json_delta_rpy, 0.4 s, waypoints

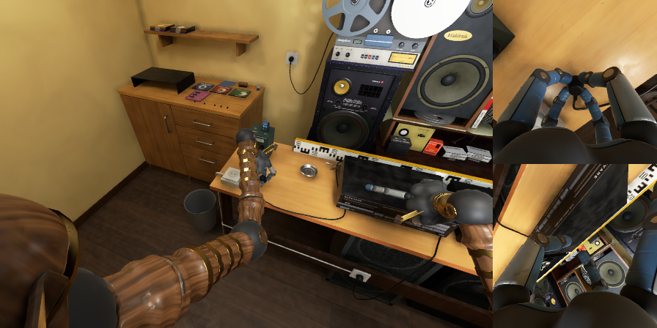R 789 -308 217, 71 0 -71, 71 -3 71, 27, tips 0 -23 179, 146 0 158, 0 24 179, -145 0 158. L 864 257 42, 26 -22 -94, 5 -97 24, 28, tips 0 23 177, 21 0 177, 0 -24 177, -26 0 175. Camera 116 31 814, 69 29 -66, 39 -92 0

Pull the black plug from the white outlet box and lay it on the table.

{"right": {"position": {"x": 0.0, "y": 0.1, "z": 0.1}, "thumb": {"thumb_x": 0.0, "thumb_y": -0.2, "thumb_z": 0.1}, "index": {"index_x": 0.4, "index_y": 0.0, "index_z": 0.6}, "middle": {"middle_x": 0.0, "middle_y": 0.6, "middle_z": 0.2}, "ring": {"ring_x": -1.4, "ring_y": 0.0, "ring_z": -0.6}}, "left": {"position": {"x": 0.1, "y": -0.2, "z": -6.0}, "rotation": {"roll": -0.1, "pitch": -0.2, "yaw": 0.1}, "grip": 0.07, "thumb": {"thumb_x": 1.0, "thumb_y": -30.8, "thumb_z": -20.9}, "index": {"index_x": -40.8, "index_y": 1.4, "index_z": -30.9}, "middle": {"middle_x": 1.4, "middle_y": 45.0, "middle_z": -35.0}, "ring": {"ring_x": 38.0, "ring_y": -1.2, "ring_z": -27.0}}}
